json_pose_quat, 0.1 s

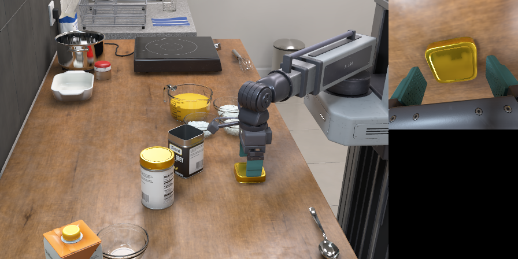R 402 316 41, 0 0 -100, 0 -100 0, 94. Camera 665 1523 738, -9 -89 -44, -100 9 2
{"arm": {"position": [0.402, 0.316, 0.041], "rotation": [0.001, 1.000, -0.002, -0.001], "gripper": 0.094}}

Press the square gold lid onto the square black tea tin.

{}
